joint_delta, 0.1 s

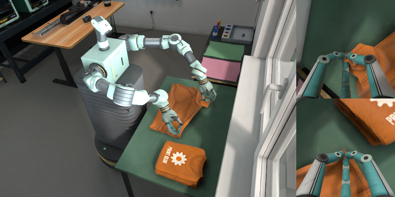R joints 109 27 -134 109 -142 75 50, 583 -220 41, 51 -25 -83, -82 -43 -38, 1, tips 0 -11 145, 6 4 144, -6 5 144. L joints 96 15 -116 63 -110 65 -87, 708 118 40, 39 -1 -92, -48 -85 -20, 4, tips 0 11 144, 8 -5 144, -8 -5 144. Torso joints 249. Base. Camera 842 -1000 1094, -35 64 -68, 91 40 -9

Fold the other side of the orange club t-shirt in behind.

R499496507469551490453499t500506497i495496497m505495497 L487493504477496483499496t500487492i482510487m517510487 B500500500
